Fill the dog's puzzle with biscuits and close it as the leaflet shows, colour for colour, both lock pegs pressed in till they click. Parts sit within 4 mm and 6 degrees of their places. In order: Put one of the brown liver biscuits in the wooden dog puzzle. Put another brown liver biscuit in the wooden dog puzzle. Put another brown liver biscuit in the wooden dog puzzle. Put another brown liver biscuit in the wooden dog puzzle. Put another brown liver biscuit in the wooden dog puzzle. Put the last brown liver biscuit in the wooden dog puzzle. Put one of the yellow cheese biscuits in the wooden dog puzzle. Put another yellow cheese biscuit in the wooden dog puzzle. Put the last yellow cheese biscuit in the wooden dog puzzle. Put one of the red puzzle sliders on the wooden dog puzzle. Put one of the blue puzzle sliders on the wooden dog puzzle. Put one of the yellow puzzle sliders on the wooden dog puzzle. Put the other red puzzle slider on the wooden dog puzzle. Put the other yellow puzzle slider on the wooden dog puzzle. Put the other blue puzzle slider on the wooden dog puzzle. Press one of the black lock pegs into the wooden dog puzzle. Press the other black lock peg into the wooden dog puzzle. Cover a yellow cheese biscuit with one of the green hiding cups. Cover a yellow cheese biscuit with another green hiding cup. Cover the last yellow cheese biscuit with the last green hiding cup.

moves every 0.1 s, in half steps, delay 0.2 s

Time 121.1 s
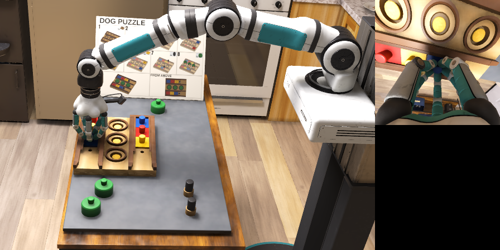C533 R447739597500600500442500418015t500485647i515495646m509513647r491513647l485496647e540633598

R500498503t500501500i499500500m500499500r500499500l501500500
Rt500499500i501500500m500501500r500501500l499500500
Rm500501500r500501500
Rt500500499i500500499r499501499l499500499
Rt500499499i500500499m500501499
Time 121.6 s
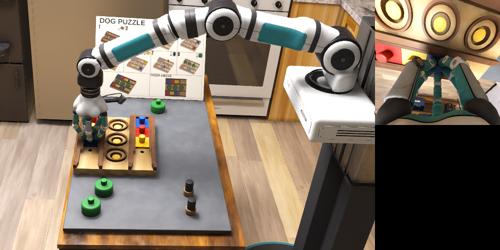C533 R447739597500600500442500418019t500483647i517495647m511514648r490515647l484495647e540633598

Rt500495499i504499499m502504499r497503500l496499500
Rt500491499i508498499m505507498r495506500l493498500
Rt500492500i509497499m504506499r496505500l493498500
R504496501t500496500i505498500
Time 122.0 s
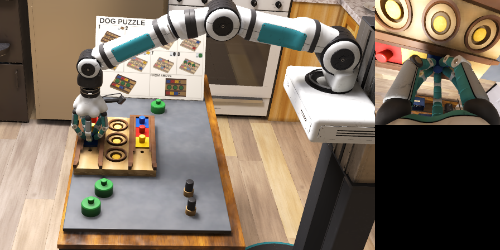C533 R447739597500600500442500418024t500480646i519494646m512516647r488516647l482494647e540633598

R504480501i501499501m501501501
R507462498i499500501
R526450486
R551452473
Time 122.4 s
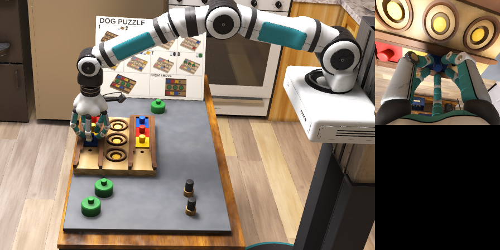C533 R447736597500600500442500418036t500474646i525492646m515521646r485520646l476493646e540632598

R574458458500498500500
R590468449
R597478444
R597484444498498499500
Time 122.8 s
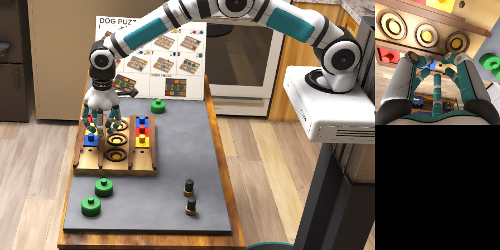C533 R459727590499600500443500418036t500474646i524492647m515521647r485520647l476493646e546614596

R597490444
R598494443
R598498443501498498500
R600500444
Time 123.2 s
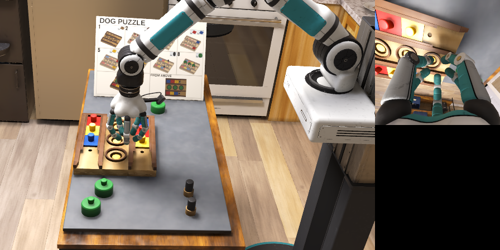C533 R480725577499600500444500417036t500474646i524492647m515521647r485520647l476493646e556597590

R599504446498498499500
R597508444498498499500
R597514444498498499500
R596518446498498499500
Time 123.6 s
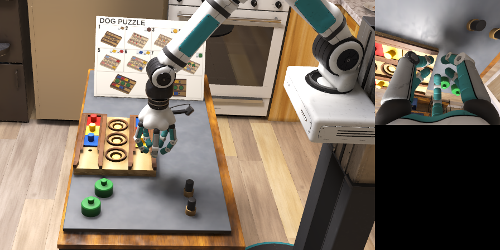C533 R501725564499600500445500417036t500474646i524492647m515521647r485520647l476493646e566587584

R588526452
R575532457500498500500
R552536471
R529532485
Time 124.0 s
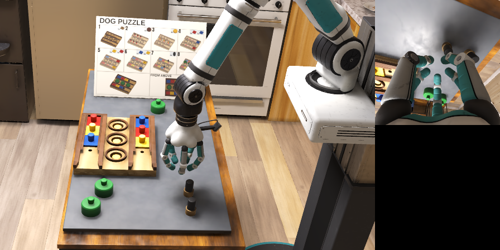C533 R521731553499600500446500416036t500474646i524492647m515521647r485520647l476493646e573583577

R512518495
hold
hold
hold
